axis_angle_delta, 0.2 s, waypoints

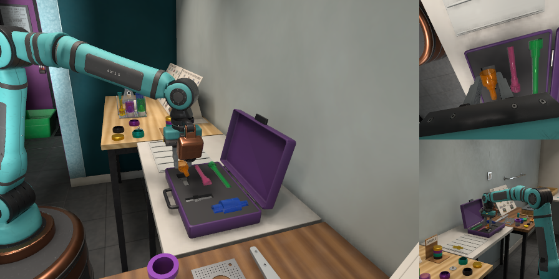R 490 -561 82, 0 0 -100, 91 -41 0, 32. Camera 43 -1137 452, 65 67 -37, 72 -69 4

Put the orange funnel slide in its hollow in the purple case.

position: -0.1 -0.1 -0.1; rotation: -0.01 0.14 0.99 0.9; gripper: 2.5
